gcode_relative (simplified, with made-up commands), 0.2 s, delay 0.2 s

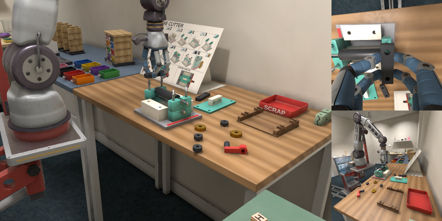R 712 53 967, 0 0 -100, -13 99 0, 17, tips 19 -15 145, 18 18 146, -18 17 146, -18 -15 145. Base. Camera 182 -938 1279, 46 80 -38, 87 -50 0

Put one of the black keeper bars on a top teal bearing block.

G91 G1 X0.0 Y-0.1 Z-4.3 A0.0 B0.0 C0.0 S2.2
